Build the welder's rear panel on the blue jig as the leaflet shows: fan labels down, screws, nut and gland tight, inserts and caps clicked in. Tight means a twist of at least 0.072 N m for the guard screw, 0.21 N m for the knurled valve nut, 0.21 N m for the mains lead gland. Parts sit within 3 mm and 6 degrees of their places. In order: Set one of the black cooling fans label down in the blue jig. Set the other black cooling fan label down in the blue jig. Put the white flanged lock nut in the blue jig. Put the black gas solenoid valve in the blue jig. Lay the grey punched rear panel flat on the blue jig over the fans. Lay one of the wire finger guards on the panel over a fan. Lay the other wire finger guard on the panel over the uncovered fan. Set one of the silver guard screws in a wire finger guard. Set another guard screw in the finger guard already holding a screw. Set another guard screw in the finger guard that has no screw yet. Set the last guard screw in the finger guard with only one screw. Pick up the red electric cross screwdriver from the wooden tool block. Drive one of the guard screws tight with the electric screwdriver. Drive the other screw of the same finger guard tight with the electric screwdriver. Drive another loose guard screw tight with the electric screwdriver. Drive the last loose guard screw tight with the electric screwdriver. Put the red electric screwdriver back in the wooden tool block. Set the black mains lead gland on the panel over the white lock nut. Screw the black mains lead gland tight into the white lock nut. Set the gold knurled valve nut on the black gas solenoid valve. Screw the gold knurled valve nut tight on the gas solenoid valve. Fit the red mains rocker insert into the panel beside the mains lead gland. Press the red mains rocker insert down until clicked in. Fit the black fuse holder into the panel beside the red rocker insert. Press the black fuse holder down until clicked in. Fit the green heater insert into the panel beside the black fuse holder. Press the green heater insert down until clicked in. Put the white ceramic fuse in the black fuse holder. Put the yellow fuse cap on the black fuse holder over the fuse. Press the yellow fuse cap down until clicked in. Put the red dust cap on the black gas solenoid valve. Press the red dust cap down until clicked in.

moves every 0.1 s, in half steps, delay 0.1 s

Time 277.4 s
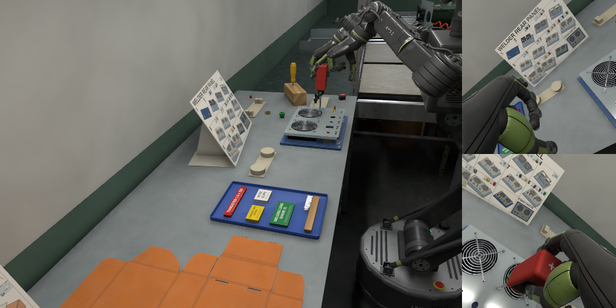C528 R585613626498600499407499536035t514521624i522572625m505572625r490543555l478542551e651570682 L583595548501600501594499466061t514494625i519469588m504368619r491467568l481466562e623574470

R504498502
R504502500
R504506500
R504508500498500499500
R504506500
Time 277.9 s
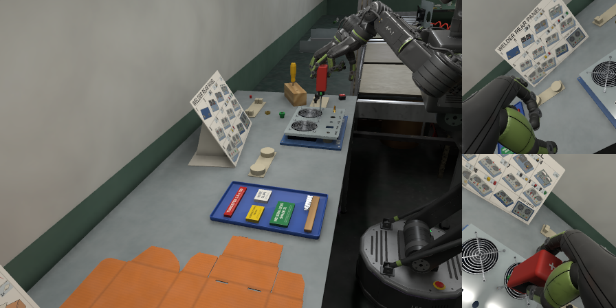C528 R585614625498600499407499536035t512522624i523572625m506573625r490543555l478542551e651571682 L583595548501600501594499466061t514494625i519469588m504368619r491467568l481466562e623574470

hold
R504496502
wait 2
R504494502501506503500
R504494502501512503500
R503496499501510503500
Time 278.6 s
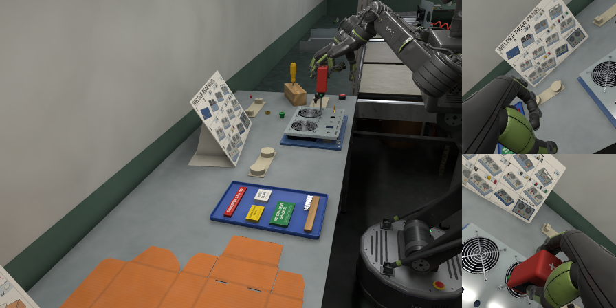C528 R585615625498600499407499537035t512522623i523572625m506573625r490543555l478542551e651571682 L583595548501600501594499466061t514494625i519469588m504368619r491467568l481466562e623574470

R503498499
R504498502500500500500t506542482
hold
hold
hold
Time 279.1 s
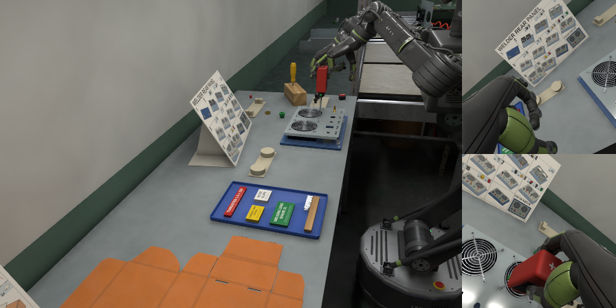C528 R585615625497600499409498541035t512522623i523572625m506573625r490543555l478542551e650571681 L583595548501600501594499466061t514494625i519469588m504368619r491467568l481466562e623574470

R503494499
R503492499500498500500
R504494502
R504498502
R504500502t507542482
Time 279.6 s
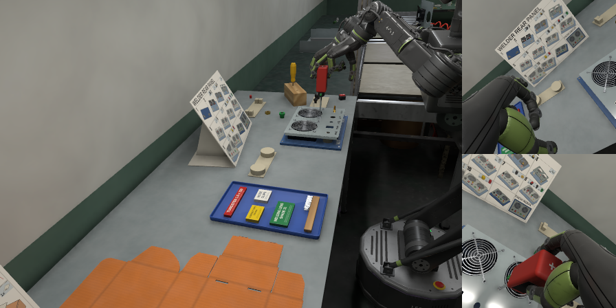C528 R585615625497600499409498540035t513522623i523572625m506573625r490543555l478542551e650571681 L583595548501600501594499466061t514494625i519469588m504368619r491467568l481466562e623574470

hold
hold
hold
R504498502498498499500
R504500502498494499500
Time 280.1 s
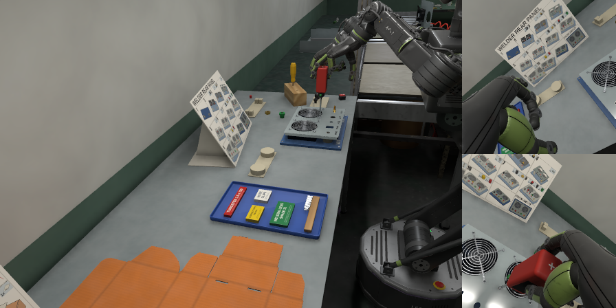C528 R586616625498600499408498540035t514521624i523572625m506572625r490543555l478542551e650571681 L583595548501600501594499466061t514494625i519469588m504368619r491467568l481466562e623574470

R503500503
R504500502
R504500502
R504500502
R502500501
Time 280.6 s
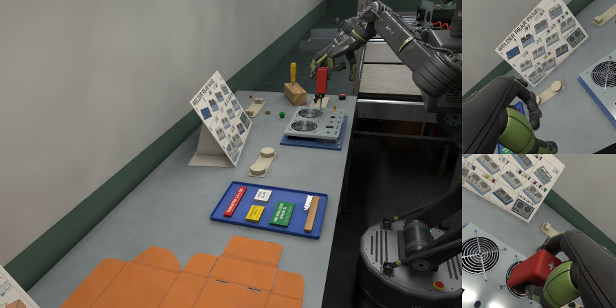C528 R586617625498600498407499538035t514521624i523572625m506572625r490543555l478542551e650572682 L583595548501600501594499466061t514494625i519469588m504368619r491467568l481466562e623574470

R502500501
R504500502
R504502502
hold
hold
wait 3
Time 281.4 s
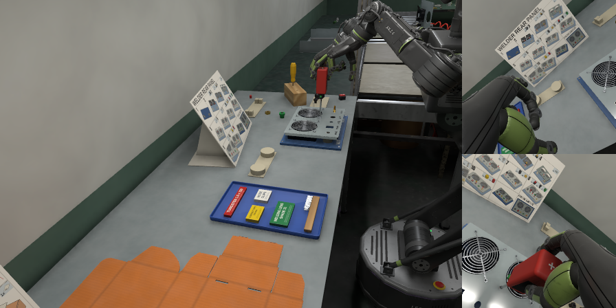C528 R586617625498600498408499538035t514521624i523572625m506572625r490543555l478542551e650573682 L583595548501600501594500466061t514494625i519469588m504368619r491467568l481466562e623574470

R504504502
hold
hold
hold
hold
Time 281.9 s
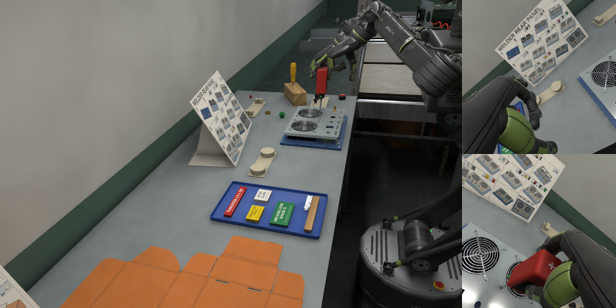C528 R586617625498600498408498538035t514521624i523572625m506572625r490543555l478542551e650573682 L583595548501600501594499466061t514494625i519469588m504368619r491467568l481466562e623574470

hold
hold
hold
hold
hold
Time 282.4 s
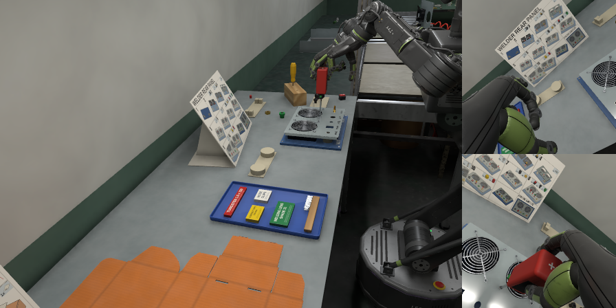C528 R585617625498600498408498538035t514521624i523572625m506572625r490543555l478542551e650573682 L583595548501600501594499466061t514494625i519469588m504368619r491467568l481466562e623574470

R504504502
hold
hold
hold
hold
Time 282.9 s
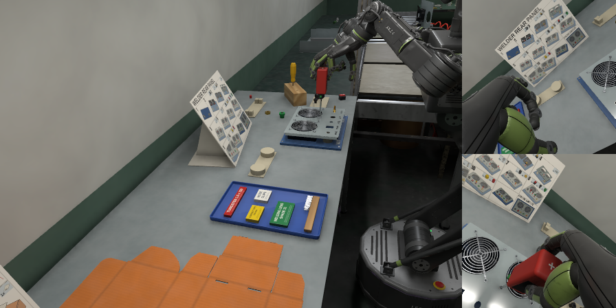C528 R586617625498600498407498538035t514521624i523572625m506572625r490543555l478542551e650573682 L583595548501600501594499466061t514494625i519469588m504368619r491467568l481466562e623574470

hold
R504504502
hold
hold
R504506502
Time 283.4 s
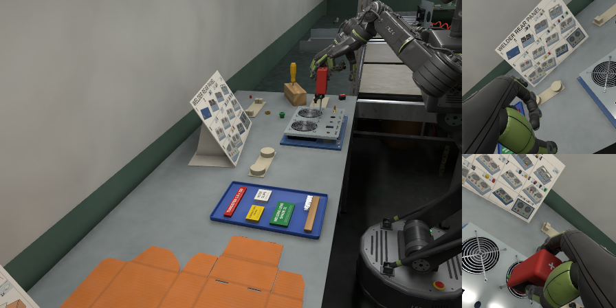C528 R586617625498600498407498538035t514521624i523572625m506572625r490543555l478542551e650573682 L583595548501600501594499466061t514494625i519469588m504368619r491467568l481466562e623574470

hold
hold
hold
hold
hold
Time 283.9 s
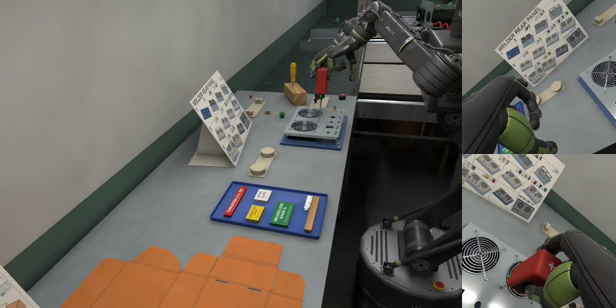C528 R586617625498600498407498538035t514521624i523572625m506572625r490543555l478542551e650573682 L583595548501600501594500466061t514494625i519469588m504368619r491467568l481466562e623574470

hold
hold
hold
hold
R504506502
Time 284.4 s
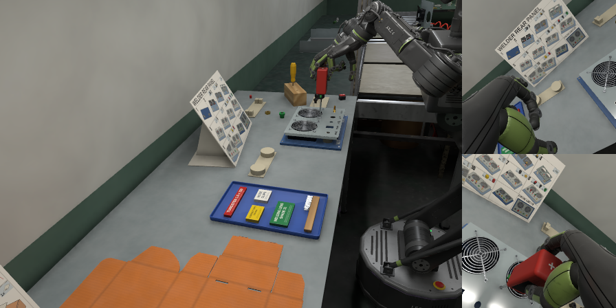C528 R586617625498600498408498538035t514521624i523572625m506572625r490543555l478542551e650573682 L583595548501600501594499466061t514494625i519469588m504368619r491467568l481466562e623574470

hold
hold
hold
hold
hold
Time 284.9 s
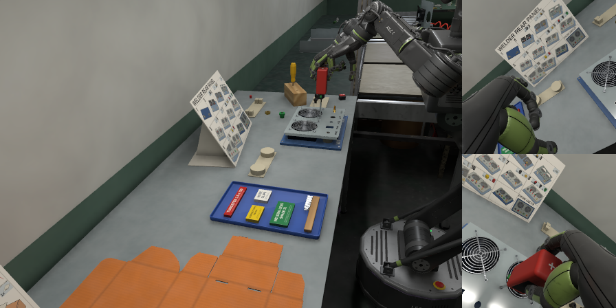C528 R586618625498600498407498538035t514521624i523572625m506572625r490543555l478542551e650573682 L583595548501600501594500466061t514494625i519469588m504368619r491467568l481466562e623574470

R504506502
R504508502
hold
hold
hold
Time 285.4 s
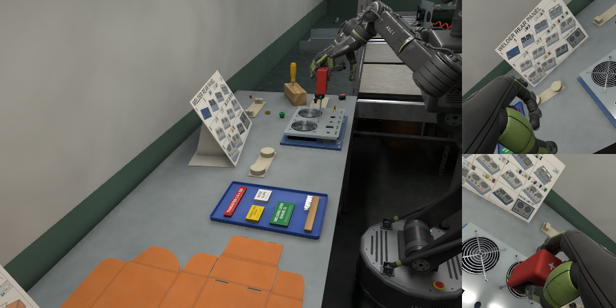C528 R586618625497600498407498538035t514521624i523572625m506572625r490543555l478542551e650573682 L583595548501600501594500466061t514494625i519469588m504368619r491467568l481466562e623574470

hold
hold
hold
hold
hold
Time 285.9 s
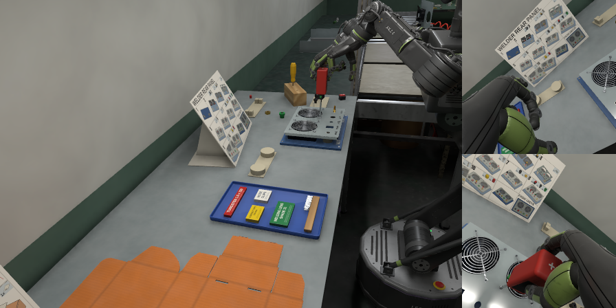C528 R586618625497600498407498538035t514521624i523572625m506572625r490543555l478542551e650573682 L583595548501600501594499466061t514494625i519469588m504368619r491467568l481466562e623574470

hold
hold
hold
hold
hold
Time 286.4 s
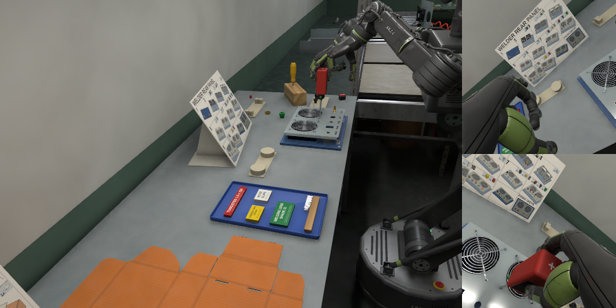C528 R586618625497600498407498538035t514521624i523572625m506572625r490543555l478542551e650573682 L583595548501600501594499466061t514494625i519469588m504368619r491467568l481466562e623574470

hold
hold
hold
R504506502
hold
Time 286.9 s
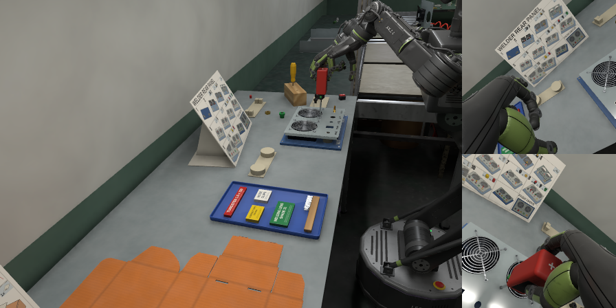C528 R586618625498600498407498538035t514521624i523572625m506572625r490543555l478542551e650573682 L583595548501600501594499466061t514494625i519469588m504368619r491467568l481466562e623574470

hold
hold
hold
R504506502
hold
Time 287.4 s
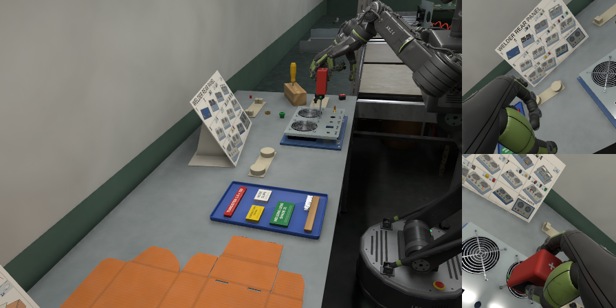C528 R586618625498600498407498538035t514521624i523572625m506572625r490543555l478542551e650573682 L583595548501600501594499466061t514494625i519469588m504368619r491467568l481466562e623574470

hold
hold
R504508502
hold
hold
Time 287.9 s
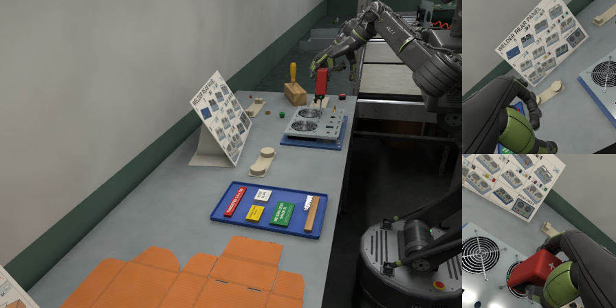C528 R586618625497600498407498538035t514521624i523572625m506572625r490543555l478542551e650573682 L583595548501600501594499466061t514494625i519469588m504368619r491467568l481466562e623574470

hold
hold
hold
hold
hold
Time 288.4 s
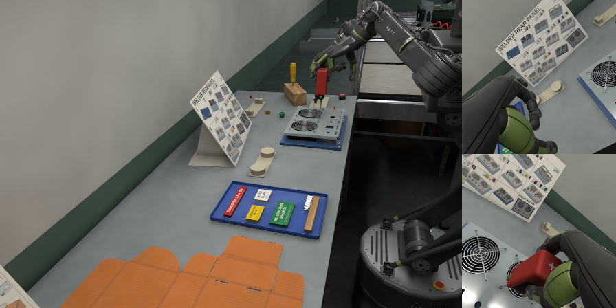C528 R586618625497600498407498538035t513521624i523571625m506572625r490543555l478542551e650573682 L583595548501600501594500466061t514494625i519469588m504368619r491467568l481466562e623574470

hold
hold
hold
hold
hold
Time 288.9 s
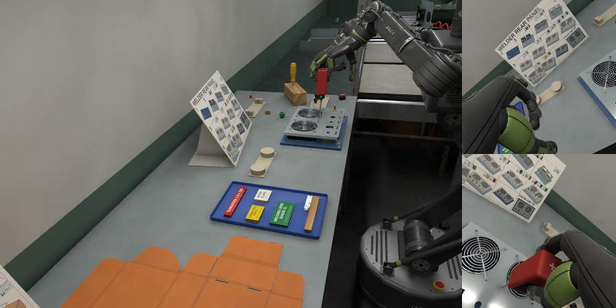C528 R586618625497600498407498537035t512522623i523571625m506573625r490543555l478542551e650573682 L583595548501600501594499466061t514494625i519469588m504368619r491467568l481466562e623574470

Rt509542482i498479493
hold
hold
Rt510543482m499477491
R502508501
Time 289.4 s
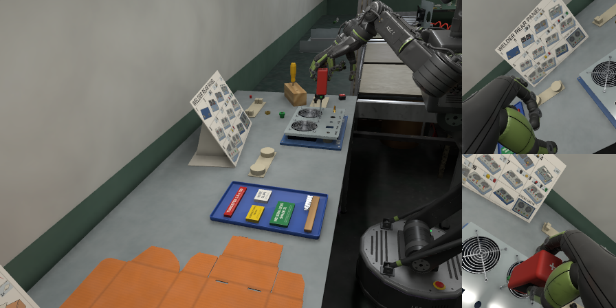C528 R586618625497600498407498537035t511521623i524571625m506573625r490543555l478542551e650573682 L583595548501600501594500466061t514494625i519469588m504368619r491467568l481466562e623574470

hold
Rt512543482i498480494
hold
hold
hold
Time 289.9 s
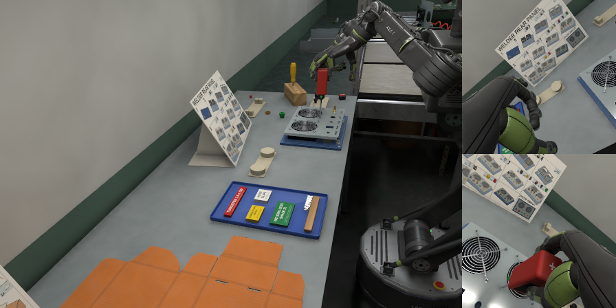C528 R585618625497600498407498537035t511521623i525570625m506573625r490543555l478542551e650573682 L583595548501600501594500466061t514494625i519469588m504368619r491467568l481466562e623574470

hold
Rt513543482
hold
hold
hold
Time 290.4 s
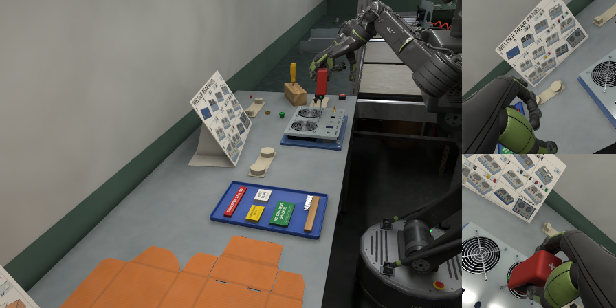C528 R585618625497600498407498537035t512521623i525571625m507573625r490543555l478542551e650573682 L583595548501600501594499466061t514494625i519469588m504368619r491467568l481466562e623574470

Rt515543481m498476490
R505508504
R505504504500502500500t519544481m497475490
R505502504500500500500
R505500504501496498500t520544481
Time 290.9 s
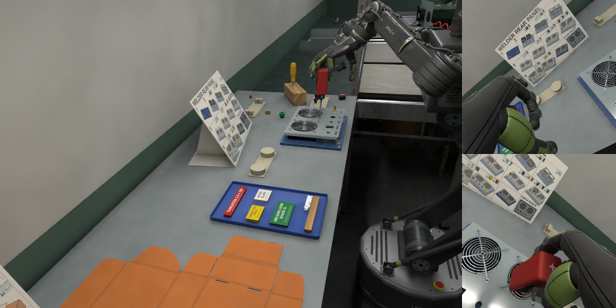C528 R585618625497600498406498535035t508522623i526569625m507574625r490543555l478542551e650574683 L583595548501600501594499466061t514494625i519469588m504368619r491467568l481466562e623574470

R505498504501494498500
R505496504500496500500
R503496503500496500500t519545480m499477491
R503494503
R503492503e503490499
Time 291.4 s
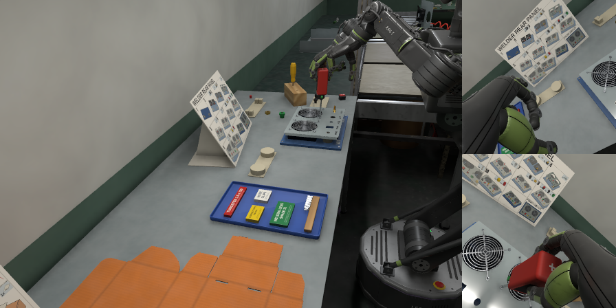C528 R585618625498600498404499527035t512521624i525570625m506573625r490543555l478542551e652574684 L583595548501600501594499466061t514494625i519469588m504368619r491467568l481466562e623574470

hold
Ri496479493m499477490
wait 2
R504494502
R504496502500502500500
R504496502500498500500
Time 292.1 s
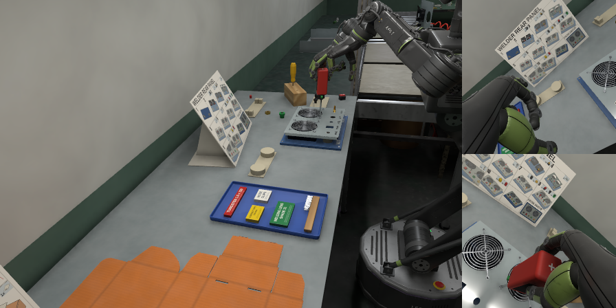C528 R586618626498600498404499526035t512521624i525570625m506573625r490543555l478542551e652573685 L583595548501600501594499466061t514494625i519469588m504368619r491467568l481466562e623574470

R504496502500498500500
R502494501499500502500
R502494501499500502500
R504492502
R504490502
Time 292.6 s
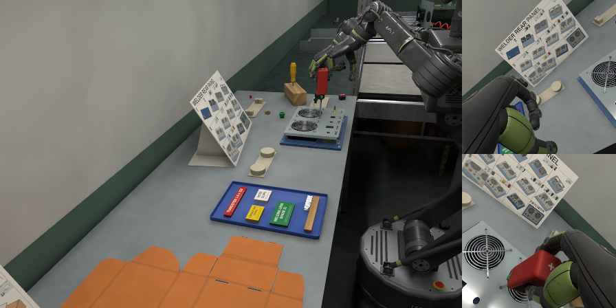C528 R585618626498600498402499522035t514521624i524570625m506572625r490543555l478542551e653574685 L583595549501600501594499466061t514494625i519469588m504368619r491467568l481466562e623574470

hold
hold
hold
R504492502
R504496502
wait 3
R502492501
R502490501
R504488502
